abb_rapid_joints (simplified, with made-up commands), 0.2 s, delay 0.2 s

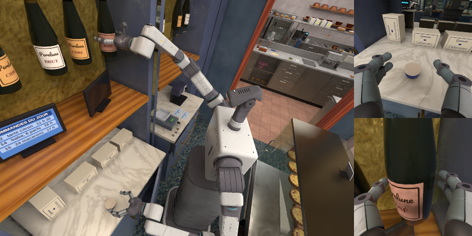R joints 127 19 -81 61 -145 81 -34, 710 -172 1736, 91 -41 -6, -41 -91 -1, 105, tips 0 -61 145, 12 60 147, -12 61 146. L joints -19 28 5 110 -140 16 -103, 532 305 1013, 95 -14 -28, -15 -99 0, 87, tips 0 53 146, 12 -52 147, -12 -52 147. Torso joints 417. Camera 292 635 2013, 0 -75 -66, -98 -13 15
T_ROB_R: MoveAbsJ [127.5,18.7,-81.5,61.3,-145.1,80.8,-33.8], v10, fine, tool0;
T_ROB_R: g_MoveTo 104.7;
T_ROB_R: Set_thumb [0.0,-61.4,145.3];
T_ROB_R: Set_index [11.5,60.4,146.5];
T_ROB_R: Set_middle [-11.5,60.6,146.4];
T_ROB_L: MoveAbsJ [-19.5,27.7,4.8,109.5,-140.5,15.8,-102.7], v10, fine, tool0;
T_ROB_L: g_MoveTo 87.4;
T_ROB_L: Set_thumb [0.0,52.7,145.7];
T_ROB_L: Set_index [11.5,-52.0,146.9];
T_ROB_L: Set_middle [-11.5,-51.6,147.0];
Set_torso [417.0];

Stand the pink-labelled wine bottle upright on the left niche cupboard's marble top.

T_ROB_R: MoveAbsJ [126.0,17.0,-81.4,54.6,-146.0,75.6,-35.8], v150, fine, tool0;
T_ROB_R: g_MoveTo 94.5;
T_ROB_R: Set_thumb [0.0,-56.2,146.3];
T_ROB_R: Set_index [11.5,56.1,147.5];
T_ROB_R: Set_middle [-11.5,56.2,147.4];
T_ROB_L: MoveAbsJ [-21.7,27.7,6.3,112.1,-140.3,16.4,-102.5], v60, fine, tool0;
T_ROB_L: g_MoveTo 87.9;
T_ROB_L: Set_thumb [0.0,53.0,145.6];
T_ROB_L: Set_index [11.5,-52.4,146.9];
T_ROB_L: Set_middle [-11.5,-52.0,147.0];
